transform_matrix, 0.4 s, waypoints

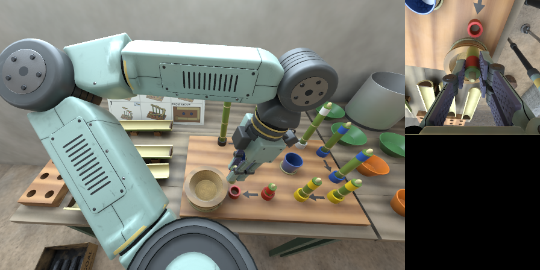R 427 -121 159, 0 23 -97, -100 0 0, 20. Base. Head -8 48. Camera 234 -11 518, 66 -9 -74, -14 -99 0
matrix: 0.001 -1.000 0.001 0.427 -0.972 -0.001 0.235 -0.121 -0.235 -0.001 -0.972 0.159; gripper: 0.020
base: 0.000 0.000 0.000
head: -0.140 0.839

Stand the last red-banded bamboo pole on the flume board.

matrix: 0.001 -1.000 0.001 0.423 -0.974 -0.001 0.227 -0.141 -0.227 -0.001 -0.974 0.130; gripper: 0.000
